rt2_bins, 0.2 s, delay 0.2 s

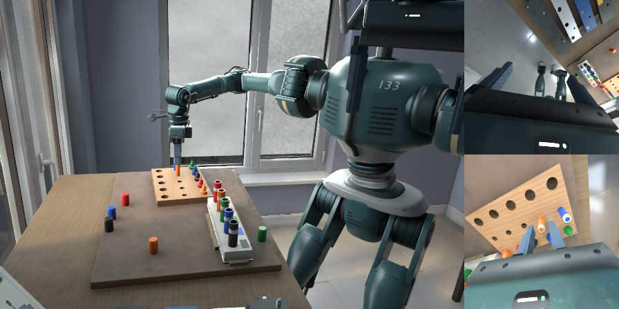R 282 -510 97, 0 -1 -100, -66 -75 0, 29. L 508 225 423, 0 0 -100, 0 -100 0, 110. Base. Camera 950 371 509, -68 -65 -34, -70 71 4

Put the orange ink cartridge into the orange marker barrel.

0 128 128 128 128 128 128 233 128 128 128 128 128 128 0 128 128 128
